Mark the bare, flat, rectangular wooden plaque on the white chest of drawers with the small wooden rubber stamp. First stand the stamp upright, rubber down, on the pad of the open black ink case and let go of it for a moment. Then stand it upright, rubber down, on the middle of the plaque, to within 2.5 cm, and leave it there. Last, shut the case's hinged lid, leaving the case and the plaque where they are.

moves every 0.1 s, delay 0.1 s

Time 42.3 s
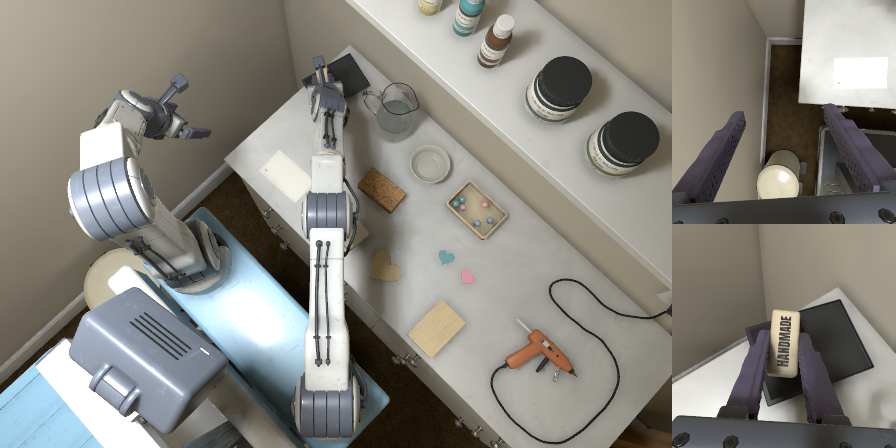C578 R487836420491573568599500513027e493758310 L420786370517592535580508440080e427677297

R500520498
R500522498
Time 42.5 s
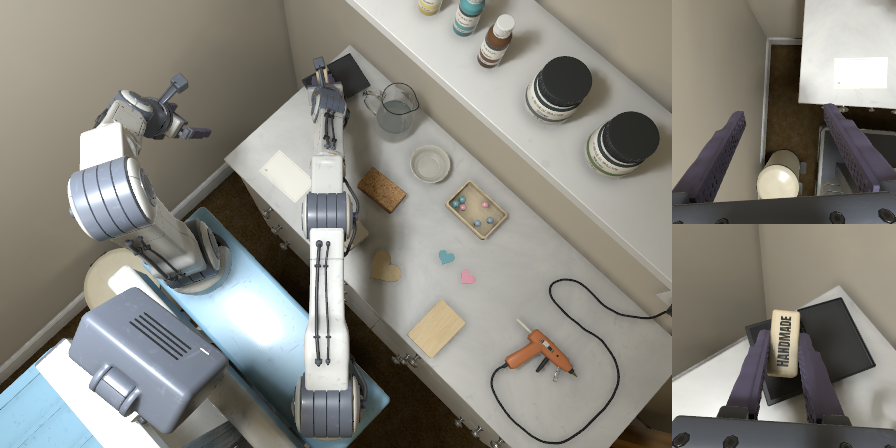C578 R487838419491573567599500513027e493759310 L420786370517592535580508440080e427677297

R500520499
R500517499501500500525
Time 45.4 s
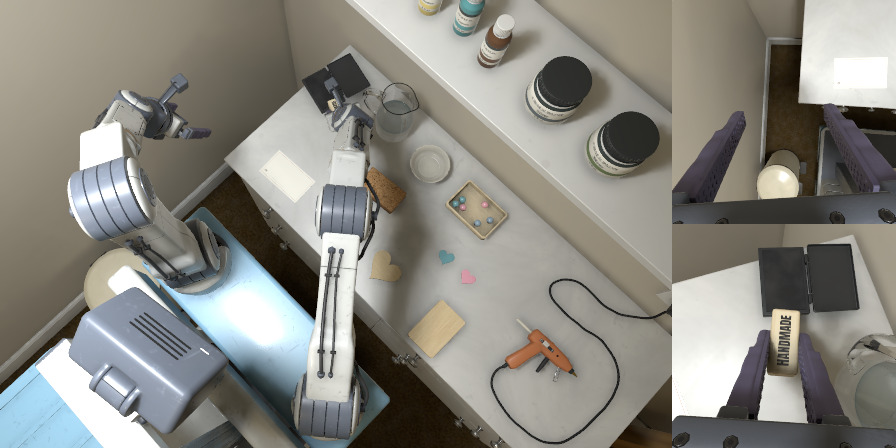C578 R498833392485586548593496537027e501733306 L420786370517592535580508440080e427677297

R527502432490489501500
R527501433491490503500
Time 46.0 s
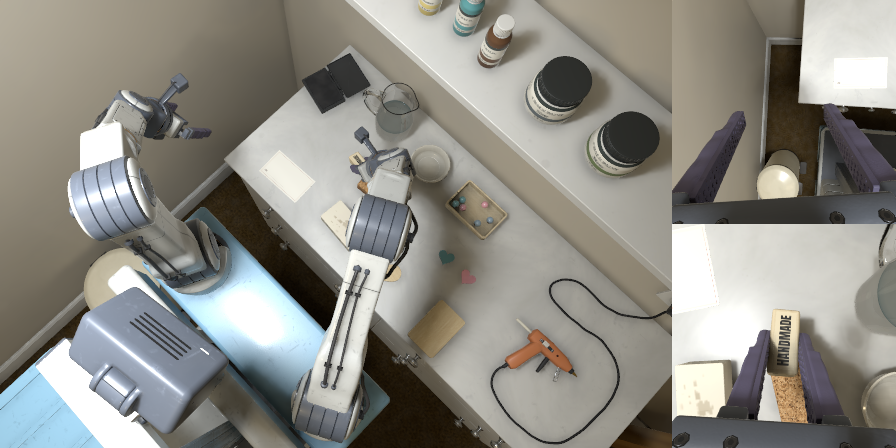C578 R512833358473591532584506554027e514718296 L420786370517592535580508440080e427677297

R526500436499497507500
R526500436500499507500
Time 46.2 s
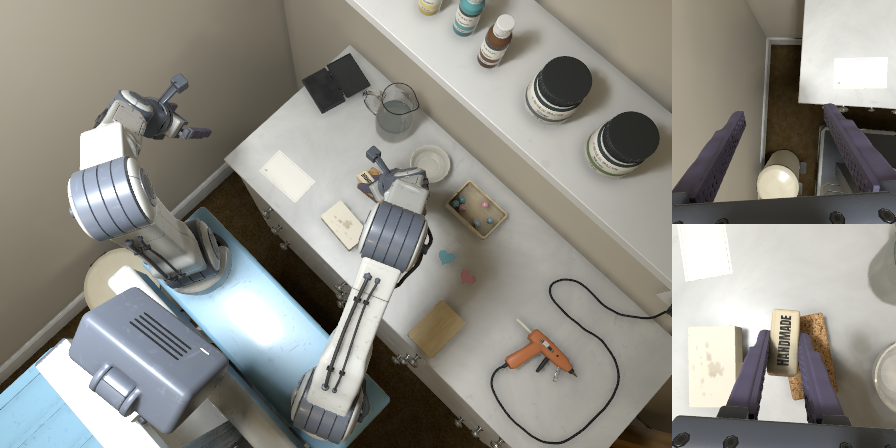C578 R516833346469590530582509556027e519714292 L420786370517592535580508440080e427677297

R526500437502501507500
R527499438503503506500
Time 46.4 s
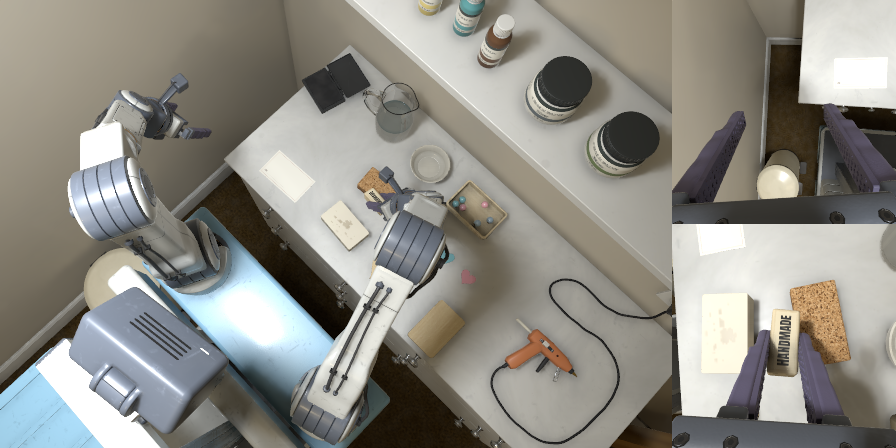C578 R521833335465588531582513556027e525712287 L420786370517592535580508440080e427677297

R527499438504506506500
R528499439505508506500
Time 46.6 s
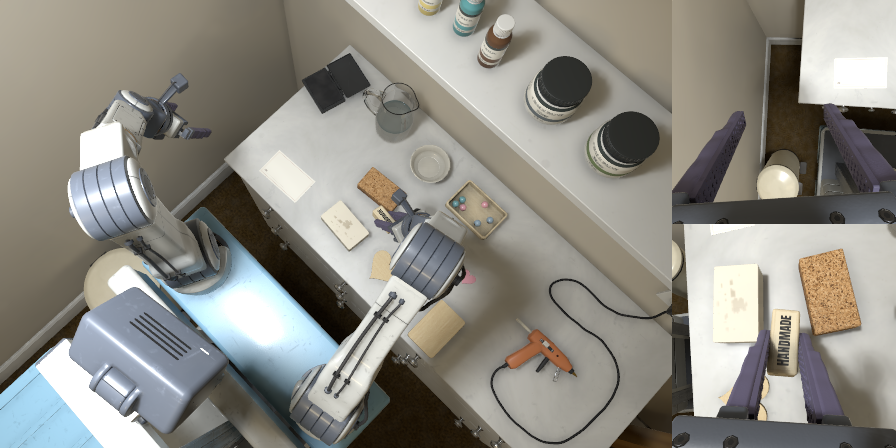C578 R526833324462586534582515555027e531710282 L420786370517592535580508440080e427677297

R528499439506511505500
R528499440508513503500
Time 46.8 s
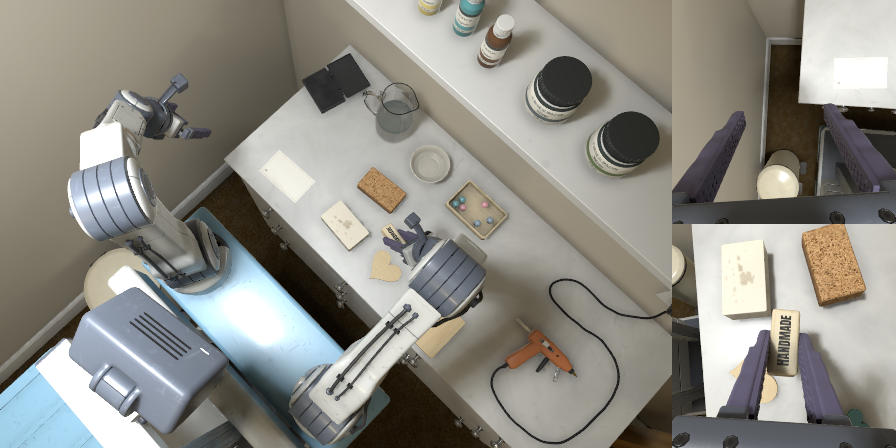C578 R530832313461584539585516551027e538709275 L420786370517592535580508440080e427677297

R529499440508516501500
R530499441509518500500
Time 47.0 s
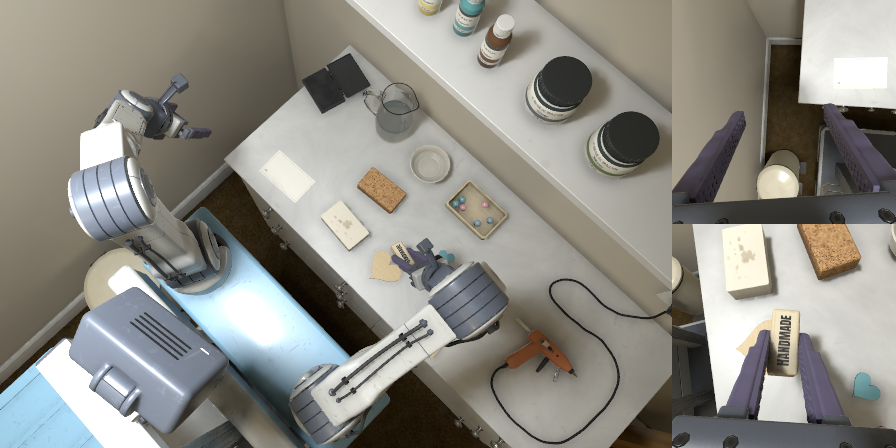C578 R535832303463581546589515544027e545709267 L420786370517592535580508440080e427677297

R531501442508520498500
R530502443508521497500
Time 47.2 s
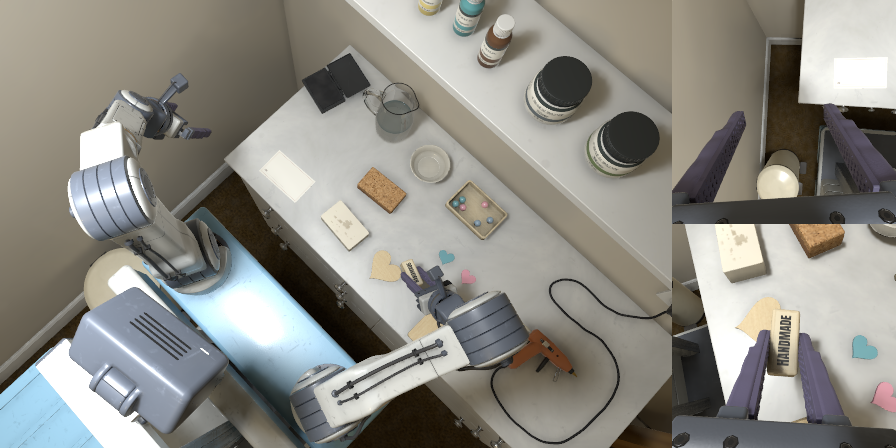C578 R541832292469578554593513534027e552709257 L420786370517592535580508440080e427677297

R529505445507521495500
R529508448506521494500
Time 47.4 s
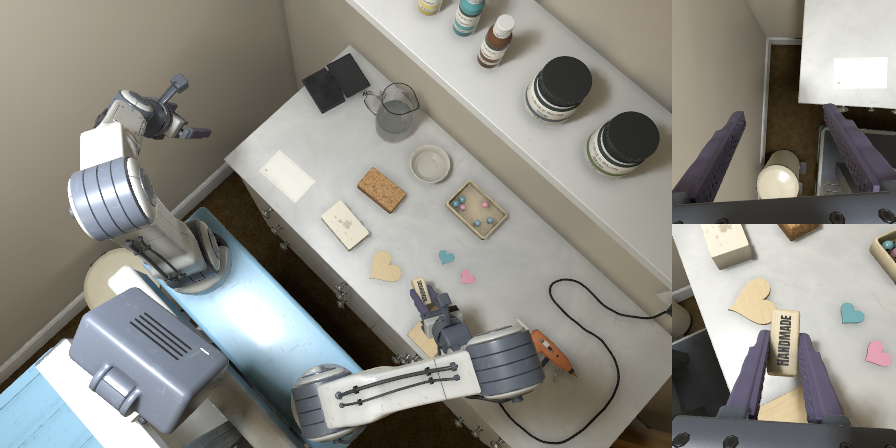C578 R546832282478576562597509522027e557710246 L420786370517592535580508440080e427677297

R525510454504519493500
R521511463502515494500
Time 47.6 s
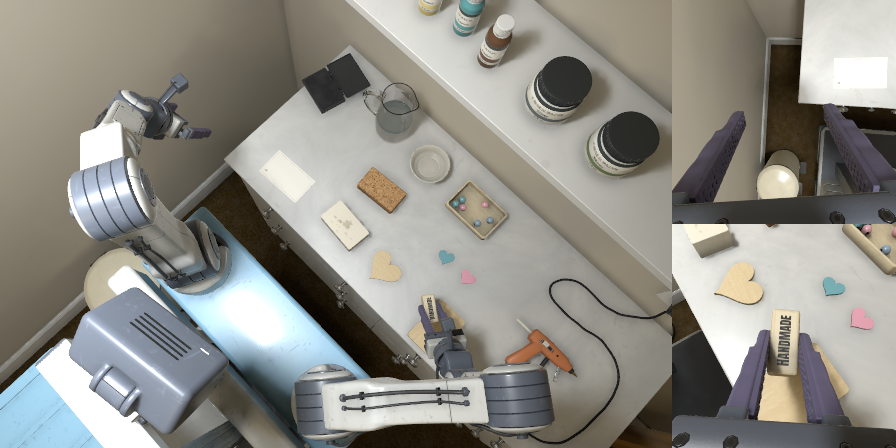C578 R551834273489574567599505510027e561713234 L420786370517592535580508440080e427677297

R513509475501509496500
hold
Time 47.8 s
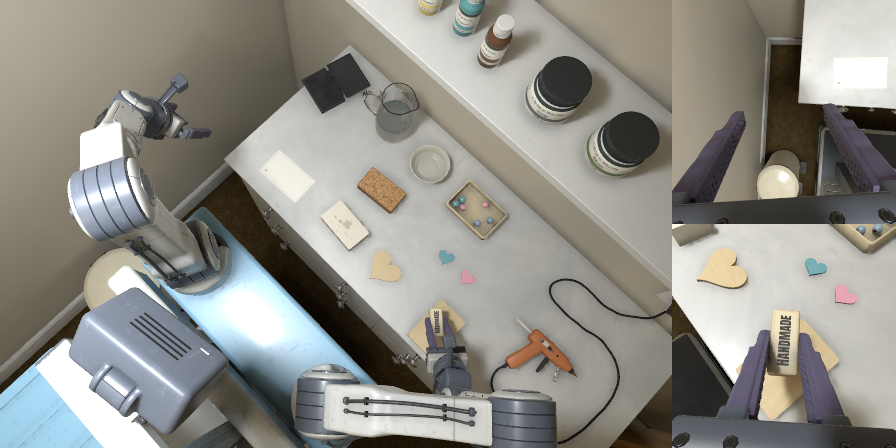C578 R554836267498573568600501501027e563716224 L420786370517592535580508440080e427677297

R503502496
hold
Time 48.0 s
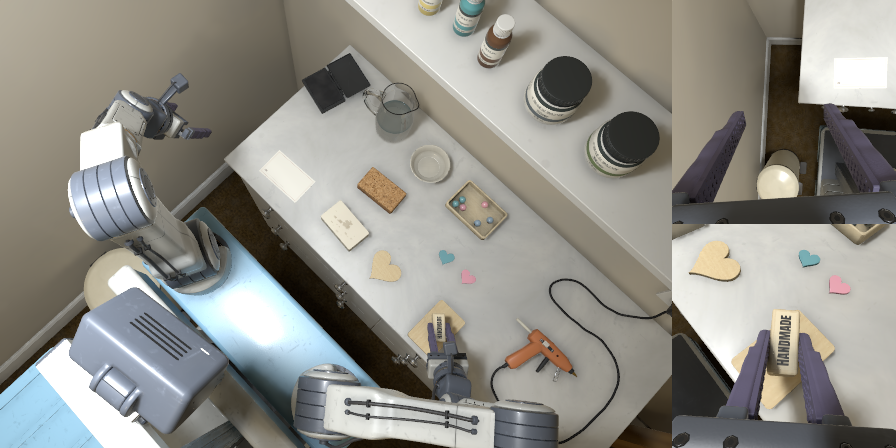C578 R555837265500573568600500499027e564717220 L420786370517592535580508440080e427677297

hold
hold
R500506500
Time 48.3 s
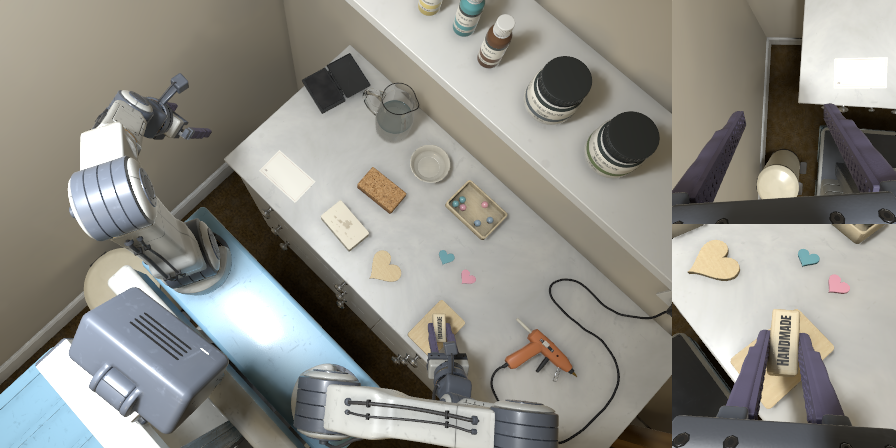C578 R555837265500573568600500499027e564717221 L420786370517592535580508440080e427677297

R501513500
R502521500
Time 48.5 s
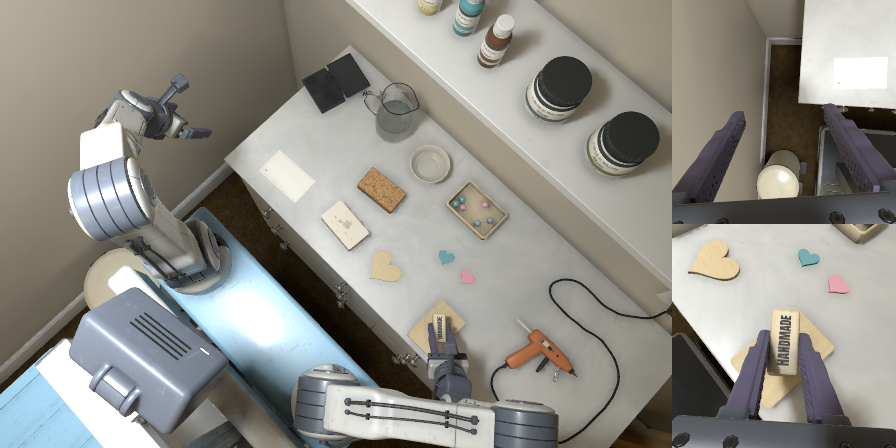C578 R555837265500573568600500500027e564718221 L420786370517592535580508440080e427677297

R502523500
R501521500500501499500
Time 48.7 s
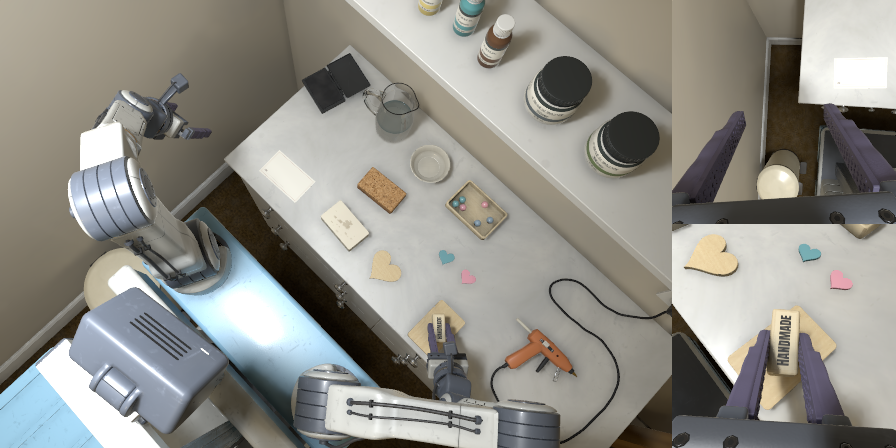C578 R556841265500573568600501500027e566721220 L420786370517592535580508440080e427677297

R500516500500500499525
R500509499
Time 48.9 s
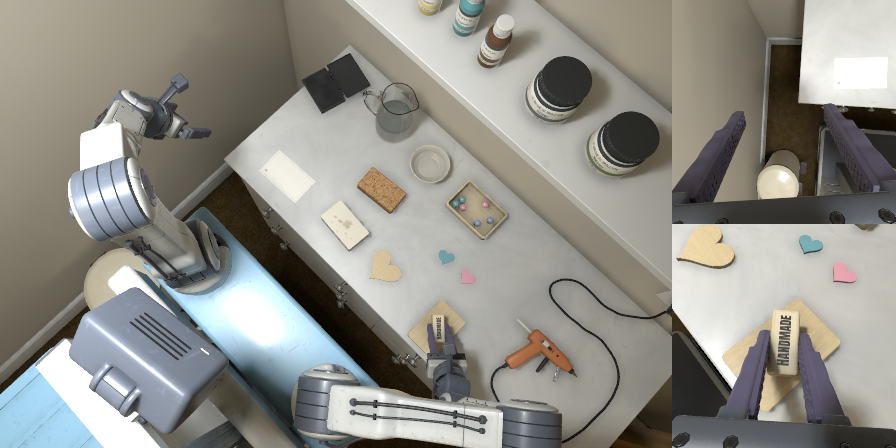C578 R556845265500573568600500499027e569726220 L420786370517592535580508440080e427677297

R500504499500500500500
hold
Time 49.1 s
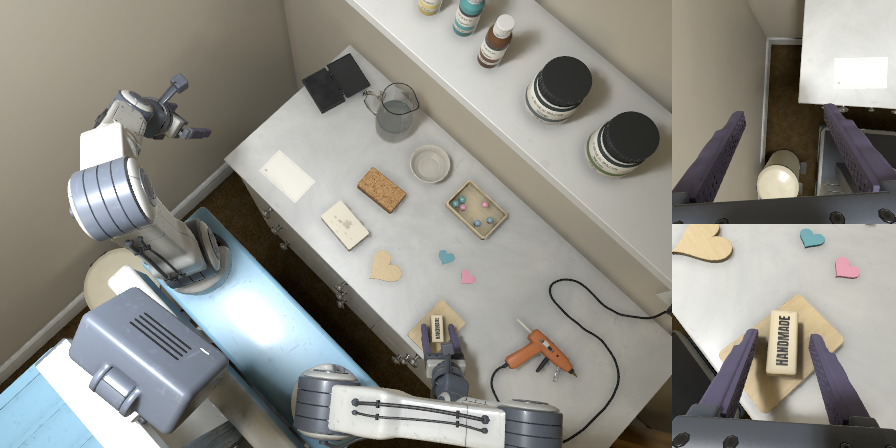C578 R556847265500573568600500499052e570728220 L420786370517592535580508440080e427677297

R500500500
hold
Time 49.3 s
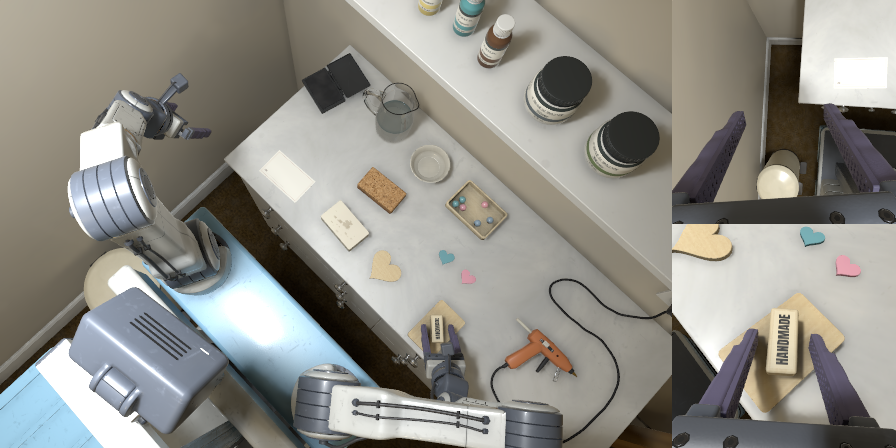C578 R556847265501573568600500499052e570728220 L420786370517592535580508440080e427677297

hold
R500489498
R500478494
R500463488
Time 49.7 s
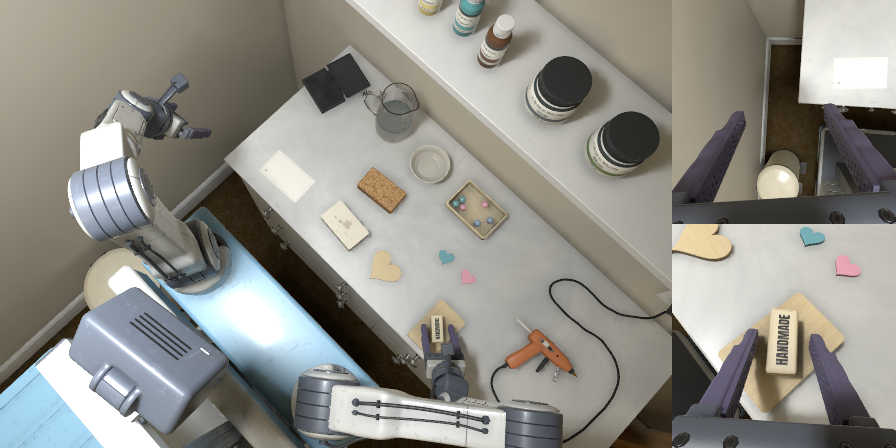C578 R556846265501573568600500499052e569728220 L420786370517592535580508440080e427677297

R500454483
R500446478
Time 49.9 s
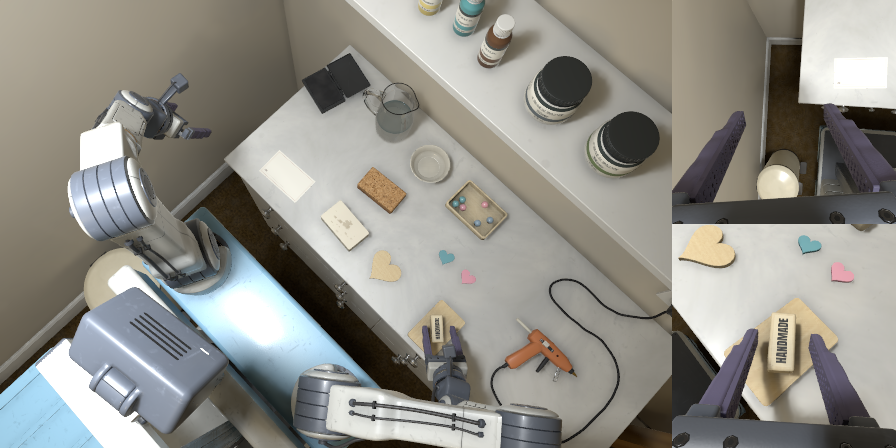C578 R556839262501573568600500499052e563717217 L420786370517592535580508440080e427677297

R500443474
R500444472
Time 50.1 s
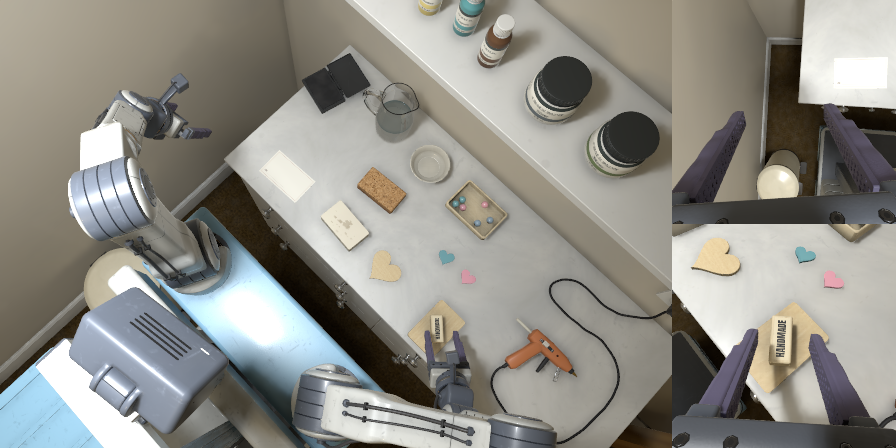C578 R556831260501573568600500499052e560712215 L420786370517592535580508440080e427677297

R499448473
R499458477
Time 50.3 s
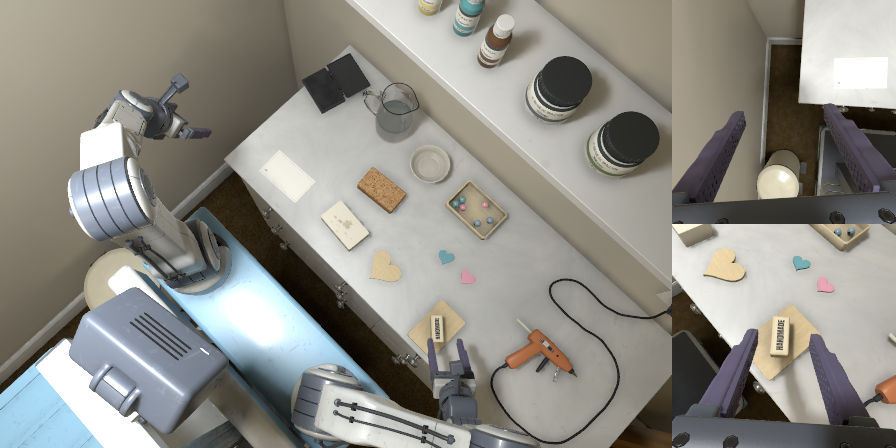C578 R556821255501573568600499499052e550702212 L420786370517592535580508440080e427677297

R499469483
R500483491
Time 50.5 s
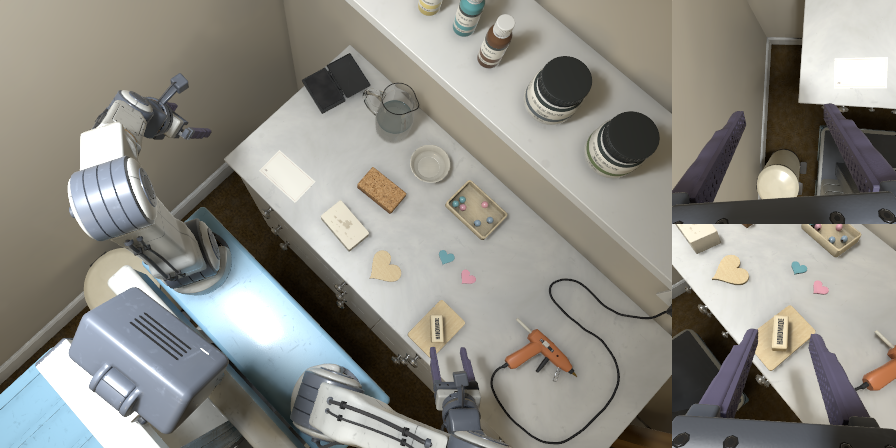C578 R556813250501573568600499499052e541694211 L420786370517592535580508440080e427677297

hold
hold
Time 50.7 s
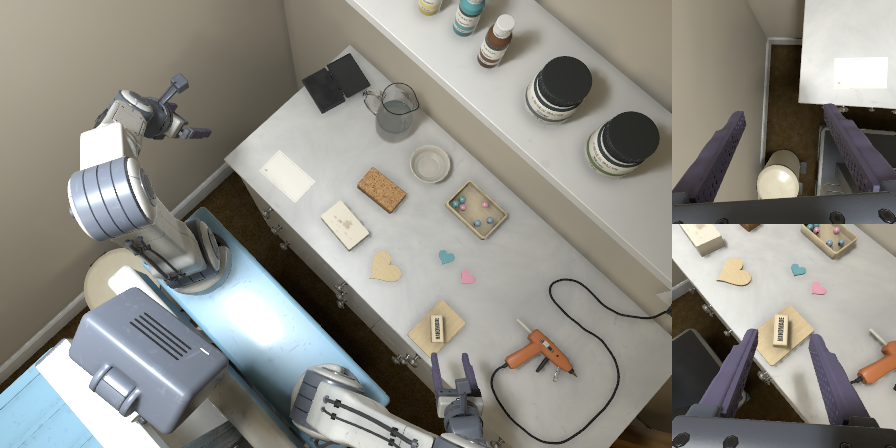C578 R556809248501573568600500499052e537692211 L420786370517592535580508440080e427677297

R500500500
hold
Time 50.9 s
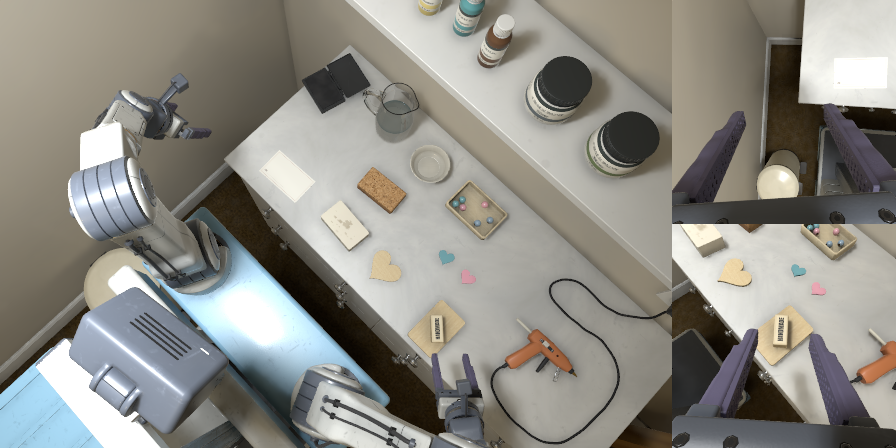C578 R556809248501573568600500499052e537691211 L420786370517592535580508440080e427677297

L501501501
L506504504498503499500
L513509509495507497500
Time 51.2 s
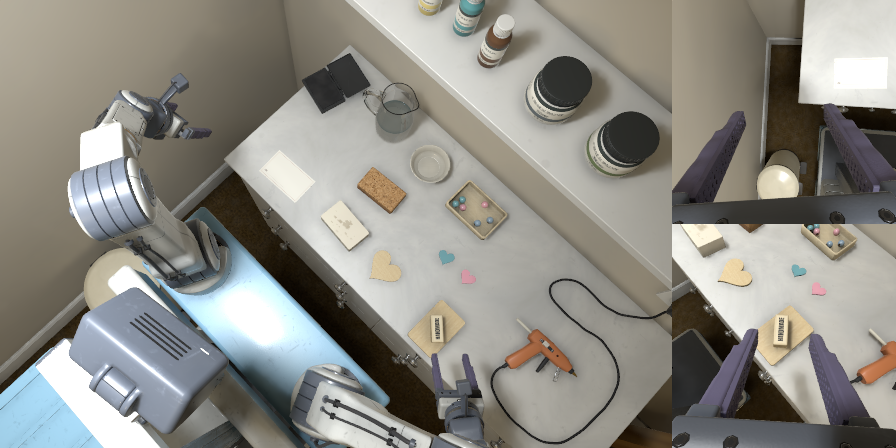C578 R556809248501573568600500499052e537691211 L421786370517592535580508440080e427677297

L522517516492511496500
L530523522489515495500
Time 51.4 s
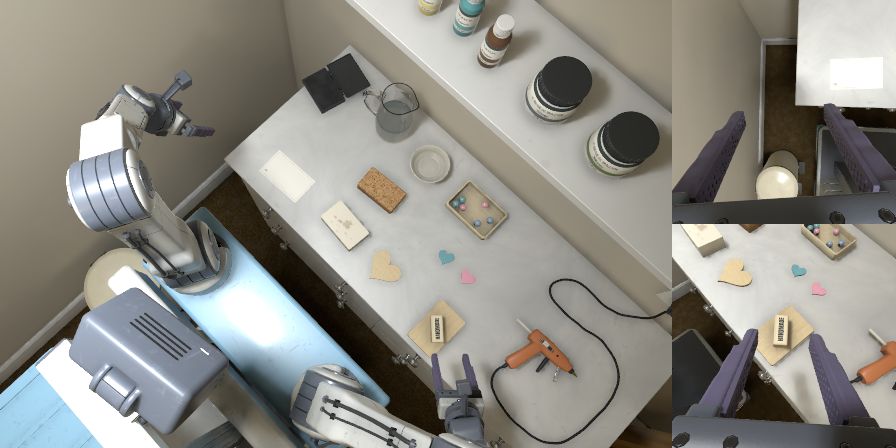C578 R556809248501573568600500499052e537691211 L423788371520593531577505436080e427678300

L536527527488517494500
L540529530488518494500
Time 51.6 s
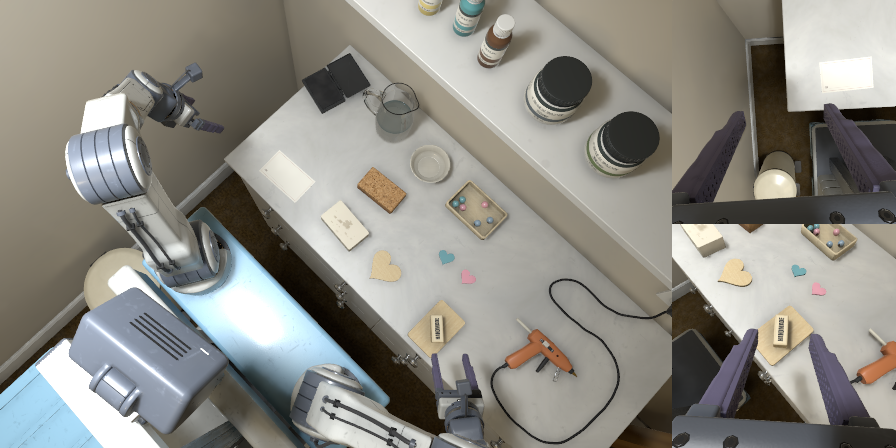C578 R556809248501573568600500499052e537691211 L429792375525594522571498429080e425679309

L542532532489519494500
L544533533491519495500
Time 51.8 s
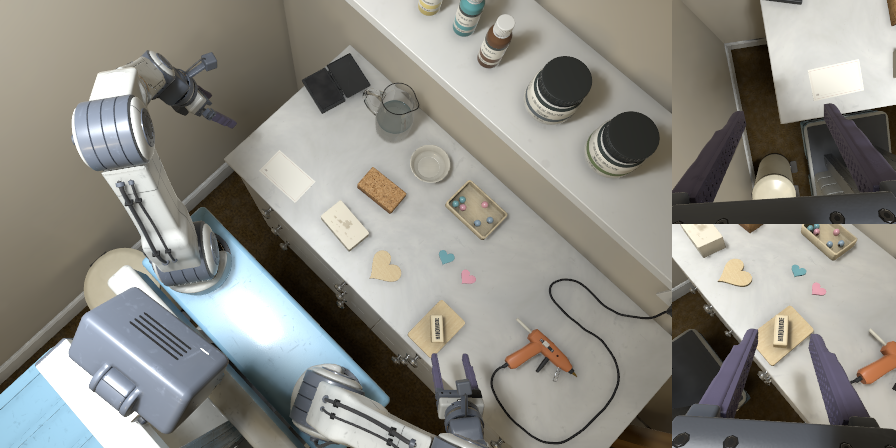C578 R556809248501573568600500499052e537691211 L436798381530595512562490422080e424682321

L544534535492519496500
L544533535493518496500
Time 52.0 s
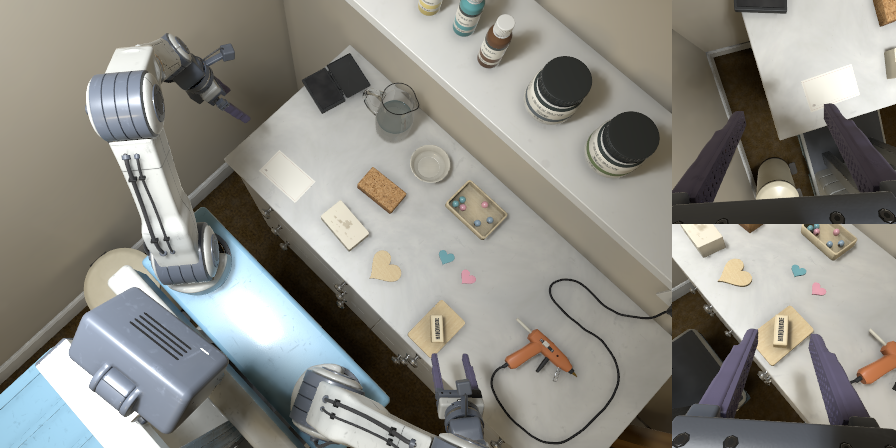C578 R556809248501573568600500499052e537691211 L443804386534594503553484416080e425687333

L544533536494517497500
L544534537496516497500
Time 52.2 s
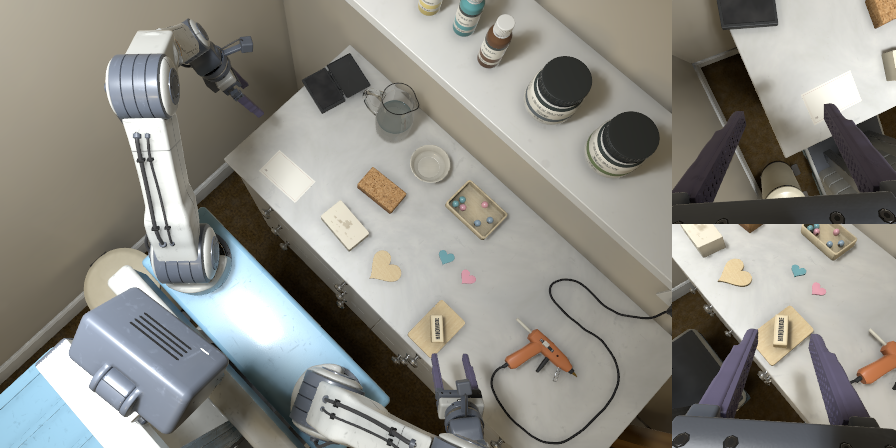C578 R556809248501573568600500499052e537691211 L451809393535593494543479412080e428694344

L544534537498516497500
L543534537499515497500
